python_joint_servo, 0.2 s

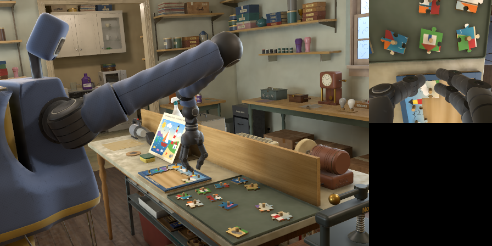R joints 114 24 -120 113 -63 12 12, 689 -62 107, 0 2 -100, -96 29 1, 17, tips 0 -21 176, 15 19 178, -15 18 178. Torso joints 641. Base. Camera -372 -1386 656, 60 78 -20, 78 -62 -8
arm.servo_j([1.987, 0.427, -2.098, 1.970, -1.096, 0.217, 0.217])
arm.gripper.move(0.017)
arm.move_thumb(0.000, -0.021, 0.176)
arm.move_index(0.015, 0.019, 0.178)
arm.move_middle(-0.015, 0.018, 0.178)
torso.move(0.641)
base.move(0.000, 0.000, 0.000)

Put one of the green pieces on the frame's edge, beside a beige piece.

arm.servo_j([1.998, 0.500, -2.140, 2.021, -1.088, 0.196, 0.101])
arm.move_middle(-0.015, 0.018, 0.177)
